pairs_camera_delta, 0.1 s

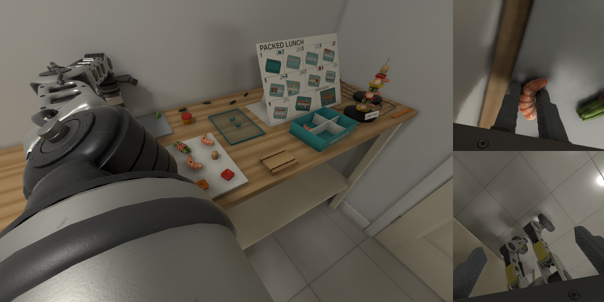R 392 227 -28, 0 73 68, 1 68 -73, 110. L -404 -120 709, -1 73 68, 54 57 -61, 21. Base. Head 59 43. Camera 416, 0 -74 -68

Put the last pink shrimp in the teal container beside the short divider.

R: position x=+0 y=+0 z=+0 | L: position x=+0 y=-10 z=-9 rotation rx=-0.1 ry=+0.0 rz=-0.1 grip=-1 | base forward=+0 left=+0 turn_left=+0.0
